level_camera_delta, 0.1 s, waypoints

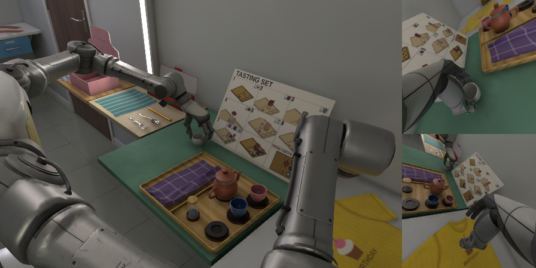R 243 488 530, 0 100 2, 8 -2 100, 60, tips 12 13 134, 26 88 136, 7 89 135, -11 43 71. L -25 660 1059, 2 100 -1, -91 2 42, 47, tips 13 -19 134, 25 -82 136, 7 -82 135, -11 -43 71. Base. Camera 698, -1 52 85, 100 2 0

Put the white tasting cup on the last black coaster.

R500500499500501500500t500499500i500500500m500500500r500500500 L500500500500500500482t500496500i500505500m500505500r500500500 B500500500
